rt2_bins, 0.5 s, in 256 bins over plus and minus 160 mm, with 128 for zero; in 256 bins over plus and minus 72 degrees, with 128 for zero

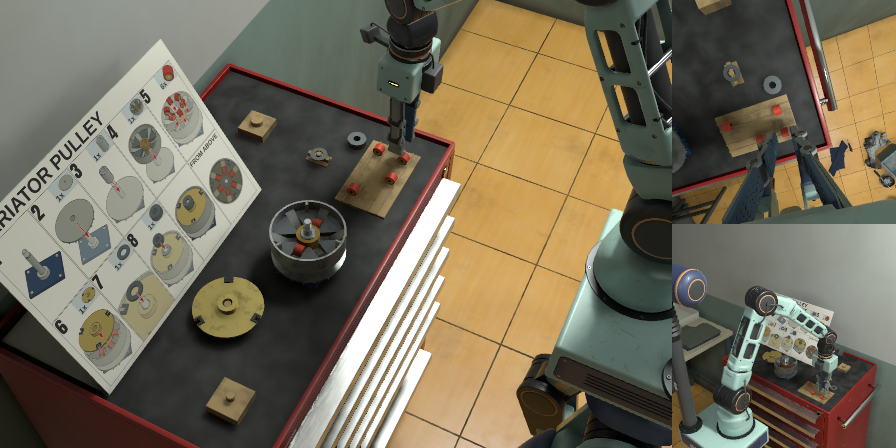R 450 -123 65, 0 1 -100, -5 -100 -1, 24. Base. Camera 89 809 1085, 29 -55 -78, -89 -46 0

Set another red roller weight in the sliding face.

0 128 127 120 128 128 131 211 128 128 128
